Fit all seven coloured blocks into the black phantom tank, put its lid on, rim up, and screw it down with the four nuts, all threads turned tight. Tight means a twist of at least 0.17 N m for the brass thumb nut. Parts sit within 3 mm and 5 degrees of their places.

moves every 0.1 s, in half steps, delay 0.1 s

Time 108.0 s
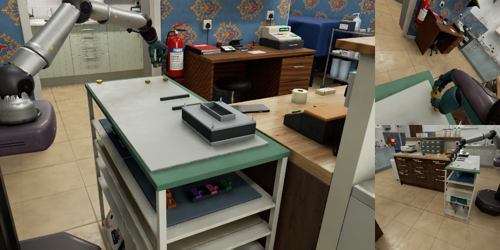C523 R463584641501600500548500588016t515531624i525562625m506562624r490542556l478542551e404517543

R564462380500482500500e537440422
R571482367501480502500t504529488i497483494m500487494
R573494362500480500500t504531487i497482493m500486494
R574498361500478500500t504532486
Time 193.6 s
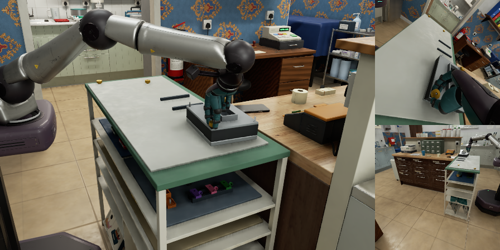C523 R519589463500600500485500599017t515531624i524562625m506563625r490540564l479540558e443524460

R496498502499592498500t504530487i497482493m500484493r500500497
R496496502501610497500t503527489i497484494m500486494r500500497l501501498
R496496502501620497500t503524491i497486496m499488496l501501498
R496496500500624500500t503520493i498489496m499490496r500500497l500501498e424416560
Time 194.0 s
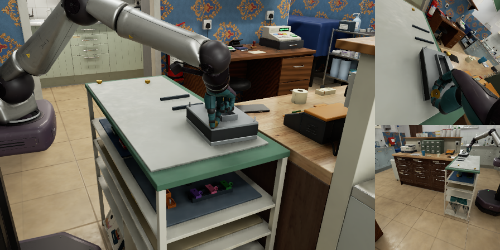C523 R519589464500600500545500589016t513531624i524561625m506562625r490540561l479540555e432507464

R496498500500624500500t504515496i499492498m499493498l500500498
R496498500499624498500t503510497i499494498m500495498r500501497l500500498
R496498500499622498500t504507499i499496499m500496499l500501498
R496500500497618499500t503505499i499497499m501497499
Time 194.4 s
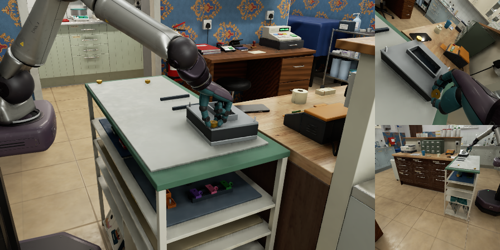C523 R519589464500600501594500534017t513530624i524562626m506563626r490541558l479541552e420496477

R496500502498614501500i499496499r500502499e485500638
R496500502498610501500
R496500502498610501500t502505499i498494498m499494498
R498500501497612499500t503508498i498492498m499493497e525598694
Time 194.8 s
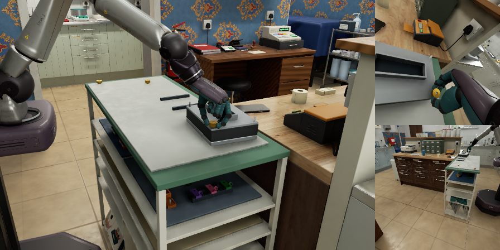C523 R519589464499600502594501467018t515531624i525563626m507564626r490543557l478542552e419499502

R499498503496616500500t502510497i498491497m499492497
R500496504496620500500t501512496i498490497r499500499l500500499
R500496504496622502500t501513496i498489497
R499496503496624502500t501514496m500492497
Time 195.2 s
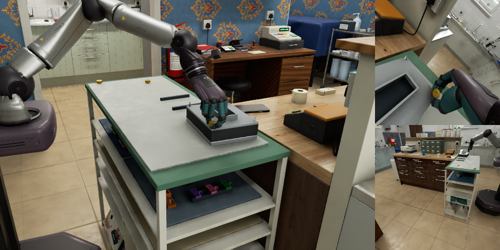C523 R519589464501600502549501413017t515531624i524563626m506563625r490543556l478542551e426522529

R499498503496624502500
R499498503498626501500t502513496i498490497m500492497
R498498501501622502500t502511497i498491497m500493497
R498498501501612502500t502509498i498492498m500494498
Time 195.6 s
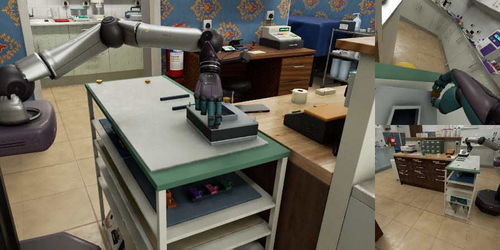C523 R519589464501600500475500403017t515531624i524563626m506563626r489542556l478542551e440539525

R498498501501594502500t502507498i498493498
R498498501501558502500m500495498
R496498502503518501500t501504499i499495499m500497499e516514475
R496498502503468501500t500502500i500499500m500499500
